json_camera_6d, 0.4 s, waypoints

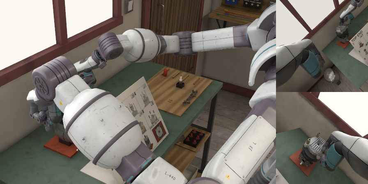R -244 -2 1520, -9 85 52, -97 -18 14, 0, tips 21 42 133, 27 70 136, 9 56 78. L -265 103 1055, -3 86 51, 67 40 -63, 0, tips 29 -55 100, 26 -61 154, 8 -55 93. Base. Camera 1038, 3 -86 -51
{"right": {"position": [-0.244, -0.002, 1.520], "rotation": [-0.211, 0.490, -0.846, -0.973, -0.184, 0.136], "gripper": 0.000, "thumb": [0.021, 0.042, 0.133], "index": [0.027, 0.070, 0.136], "middle": [0.009, 0.056, 0.078]}, "left": {"position": [-0.265, 0.103, 1.055], "rotation": [0.745, -0.319, 0.586, 0.667, 0.399, -0.629], "gripper": 0.000, "thumb": [0.029, -0.055, 0.100], "index": [0.026, -0.061, 0.154], "middle": [0.008, -0.055, 0.093]}, "base": [0.000, 0.000, 0.000]}

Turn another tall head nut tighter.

{"right": {"position": [-0.245, -0.002, 1.519], "rotation": [-0.278, 0.479, -0.832, -0.956, -0.218, 0.194], "gripper": 0.001, "thumb": [0.029, 0.061, 0.124], "index": [0.030, 0.053, 0.125], "middle": [0.009, 0.056, 0.079]}, "left": {"position": [-0.266, 0.103, 1.054], "rotation": [0.745, -0.321, 0.585, 0.667, 0.402, -0.628], "gripper": 0.000, "thumb": [0.030, -0.055, 0.100], "index": [0.026, -0.060, 0.154], "middle": [0.008, -0.054, 0.094]}, "base": [0.000, 0.000, -0.001]}
